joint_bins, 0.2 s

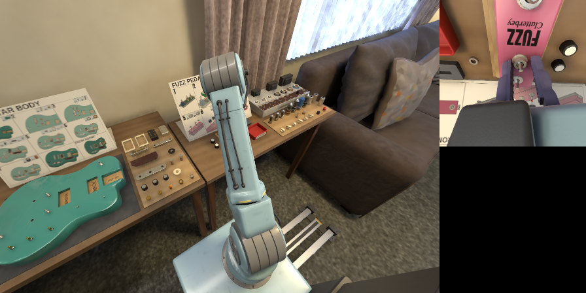R joints 13 41 -26 98 9 55 100, 522 -265 867, 0 1 -100, -28 96 1, 23. Torso joints 459. Camera 8 142 1447, 58 -37 -73, -54 -84 0

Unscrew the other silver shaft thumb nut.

124 128 123 129 130 128 149 1 128
